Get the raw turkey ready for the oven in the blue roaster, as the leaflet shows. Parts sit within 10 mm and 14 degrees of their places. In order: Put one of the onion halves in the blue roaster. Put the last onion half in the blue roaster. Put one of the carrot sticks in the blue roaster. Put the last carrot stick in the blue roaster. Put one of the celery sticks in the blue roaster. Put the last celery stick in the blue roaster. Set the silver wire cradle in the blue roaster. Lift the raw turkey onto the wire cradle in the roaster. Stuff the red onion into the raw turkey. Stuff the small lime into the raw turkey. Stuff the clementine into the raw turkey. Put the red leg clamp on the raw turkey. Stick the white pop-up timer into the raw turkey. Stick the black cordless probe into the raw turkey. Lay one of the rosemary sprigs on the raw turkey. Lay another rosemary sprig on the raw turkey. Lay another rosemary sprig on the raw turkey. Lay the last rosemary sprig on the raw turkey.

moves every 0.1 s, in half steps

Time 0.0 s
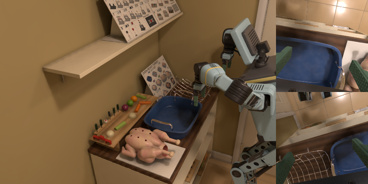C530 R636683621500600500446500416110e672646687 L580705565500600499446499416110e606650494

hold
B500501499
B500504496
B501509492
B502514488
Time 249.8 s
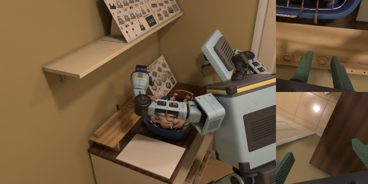C530 R631723689519596479403515484110e680677650 L483721613487599509441500419034e493685532

L398506497498490496500
L396508498498490496500
L396506498498488496500
L405506498496490497500
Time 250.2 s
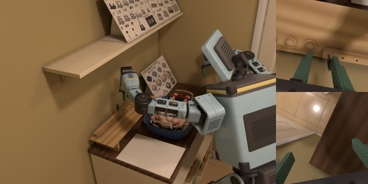C530 R631723689519596479403515484110e679677650 L461722612490599507448501415034e494686537

L414506498496492497500
L433504500497492499500
L453502501500494500500
L473500500
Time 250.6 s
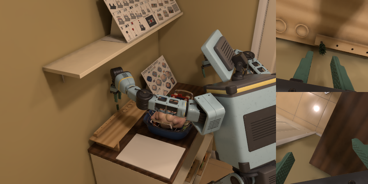C530 R631723689519596479403515484110e679677650 L448723611492600505452500412034e496685546

hold
hold
L501500502
hold
hold
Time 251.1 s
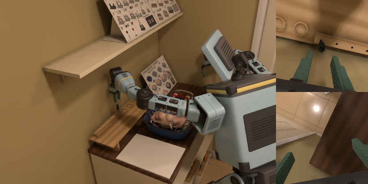C530 R631723689519596479403515484110e679677650 L448723611491600505452500412034e496685547

L498512501
L498524501
L497540504
L496552504
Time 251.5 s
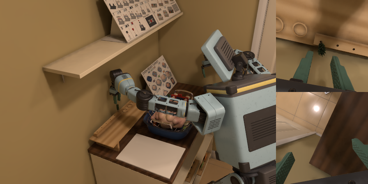C530 R631723689519596479403515484110e679677650 L447728612491599505452500413034e496687547

L493556504
L494552501
L496542502
L498530501
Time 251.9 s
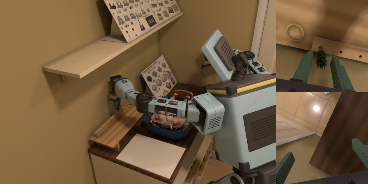C530 R631723689519596479403515484110e679677650 L446739612491600505451500413034e496691547

L498516501
hold
hold
L500498500500498500497
